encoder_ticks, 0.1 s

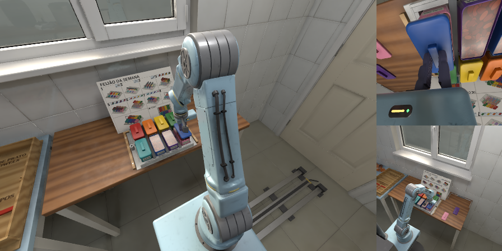R joints 8 24 0 119 -11 42 -18, 483 -58 108, 0 0 -100, 0 100 0, 13. Torso joints 472. Base. Camera 11 148 660, 61 -32 -72, -46 -89 0
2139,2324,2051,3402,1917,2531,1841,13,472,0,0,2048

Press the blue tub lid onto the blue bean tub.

2063,2313,2055,3405,1913,2543,1918,0,472,0,0,2048
